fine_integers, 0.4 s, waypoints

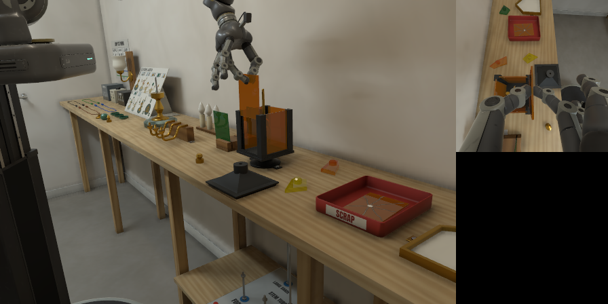R 580 207 283, 27 -49 -83, -84 -53 4, 0, tips 0 -12 175, 30 94 176, 0 9 177, -30 96 176. Base. Camera 565 -871 382, -5 96 -29, 100 3 -6
57954,20668,28277,24079,-13096,7047,0,0,-1167,17498,3034,9436,17590,0,858,17750,-3034,9579,17580,0,0,0

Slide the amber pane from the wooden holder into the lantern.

57768,20917,22946,23943,-13041,7267,43,0,1251,16189,3034,9485,17560,0,-2996,15348,-3034,9565,17585,-1,2,0
